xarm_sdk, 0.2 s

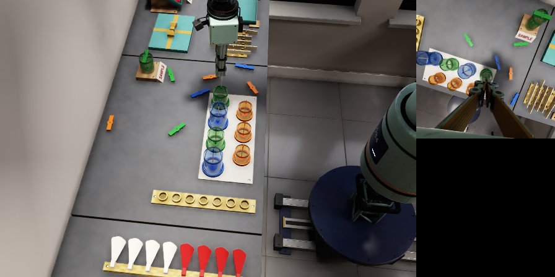R 701 -118 1006, -1 1 -100, 17 -98 -1, 1. Base. Camera 650 799 1979, 5 -55 -84, -99 -10 0
arm.set_servo_cartesian([701.3, -118.4, 1006.2, -179.3, 0.2, 9.9])
arm.set_gripper_position(6)
base.move(0.0, 0.0, 0.0)

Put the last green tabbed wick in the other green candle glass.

arm.set_servo_cartesian([702.0, -119.3, 1001.1, -180.0, -0.1, 10.0])
arm.set_gripper_position(0)
base.move(-0.2, 0.0, 0.0)
